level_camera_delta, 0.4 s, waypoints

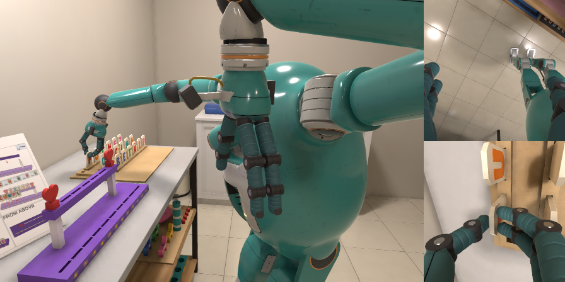R -531 406 1239, -37 93 5, 92 37 -13, 6, tips 0 -12 146, 12 11 146, -12 11 147. L 40 163 382, 0 100 0, -32 0 95, 126, tips 0 75 145, 12 -74 147, -12 -74 147. Base. Camera 488, 0 27 96, 100 0 0

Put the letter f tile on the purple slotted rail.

R517482497499499500494t500511496i500495497m500492497 L500500500500500500500
